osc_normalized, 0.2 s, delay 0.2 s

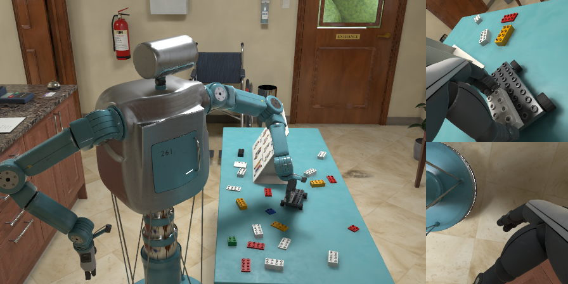R -4 -303 698, -73 41 -55, 45 -33 -83, 96, tips 15 -12 123, 21 106 124, 4 106 125. L 287 487 771, 0 1 -100, 43 -90 -1, 57, tips 14 -10 124, 21 -82 125, 4 -83 125. Base. Camera 1215 -814 1707, -67 62 -40, 68 74 0

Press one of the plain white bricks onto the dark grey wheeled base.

[0.000, 0.000, 0.000, 0.000, 0.000, 0.000, -1.00, 0.000, 0.000, 0.000, 0.000, 0.000, 0.000, 0.000, 0.000, 0.000, 0.000, 0.003, 0.009, 0.000, 0.000, 0.000, -0.30, -0.005, 0.012, 0.000, 0.001, -0.011, 0.000, 0.000, -0.008, -0.001, 0.000, 0.000, 0.000]
